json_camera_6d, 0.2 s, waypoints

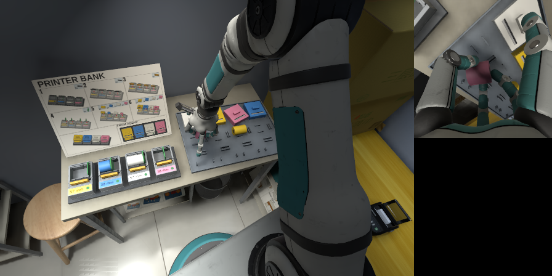R -25 -26 872, -14 39 91, 96 -16 22, 34, tips 0 -25 146, 89 -29 145, 13 18 146, -16 23 147, -90 -29 145. Base. Camera 815, 10 -55 -83
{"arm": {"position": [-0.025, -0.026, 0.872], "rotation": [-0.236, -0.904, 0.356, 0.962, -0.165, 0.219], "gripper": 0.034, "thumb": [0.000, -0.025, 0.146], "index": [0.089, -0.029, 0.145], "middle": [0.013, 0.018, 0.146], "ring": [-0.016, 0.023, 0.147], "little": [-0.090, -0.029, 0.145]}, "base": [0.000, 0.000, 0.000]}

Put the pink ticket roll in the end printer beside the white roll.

{"arm": {"position": [-0.047, -0.019, 0.861], "rotation": [-0.511, -0.806, 0.300, 0.849, -0.419, 0.321], "gripper": 0.020, "thumb": [0.000, -0.016, 0.142], "index": [0.089, -0.029, 0.145], "middle": [0.008, 0.014, 0.143], "ring": [-0.008, 0.012, 0.141], "little": [-0.089, -0.029, 0.145]}, "base": [0.000, 0.000, 0.000]}
